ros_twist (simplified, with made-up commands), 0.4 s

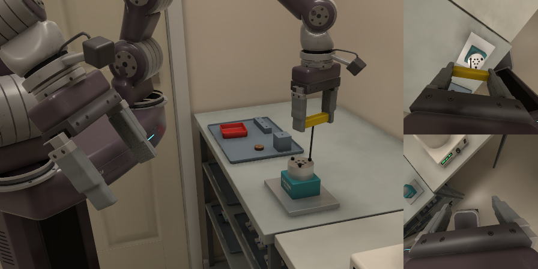R 322 -245 280, 47 11 -87, 8 -99 -8, 94. L 469 234 186, -1 0 -100, -57 -82 1, 75. Base. Camera 601 -594 503, -41 83 -38, 91 41 -7

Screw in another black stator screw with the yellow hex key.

right_twist: {linear: {x: 0.000, y: 0.000, z: 0.000}, angular: {x: 0.00, y: 0.00, z: 0.00}}
right_gripper: {position: 0.094}
left_twist: {linear: {x: -0.001, y: 0.002, z: -0.007}, angular: {x: 0.00, y: 0.00, z: 0.01}}
left_gripper: {position: 0.065}
cmd_vel: {linear: {x: 0.000, y: 0.000}, angular: {z: 0.000}}
